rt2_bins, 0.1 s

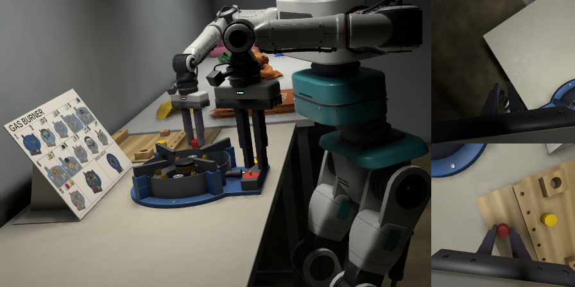R 372 -368 25, 0 0 -100, 51 -86 0, 35. L 451 408 178, 0 0 -100, 61 -79 0, 21. Base. Camera 867 1586 587, -26 -92 -28, -94 31 -14

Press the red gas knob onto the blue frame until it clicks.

0 127 128 128 128 128 128 255 128 128 128 128 128 128 214 128 128 128
